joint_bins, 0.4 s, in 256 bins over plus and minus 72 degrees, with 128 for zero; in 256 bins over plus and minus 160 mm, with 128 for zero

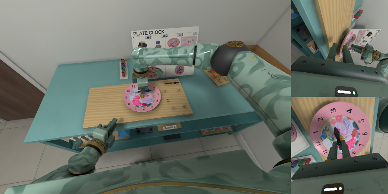R joints 86 13 -99 78 111 -93 4, 501 -43 102, -1 -1 -100, -100 0 1, 15. L joints 3 47 -61 133 -22 -58 -8, 341 110 78, 82 -37 -44, 40 -19 90, 20. Torso joints 357. Base. Head -8 56. Camera 130 -9 582, 56 -8 -83, -14 -99 0

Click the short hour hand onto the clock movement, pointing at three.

127 127 128 127 127 129 128 15 128 128 128 128 128 128 128 47 128 128 128 128 128 128
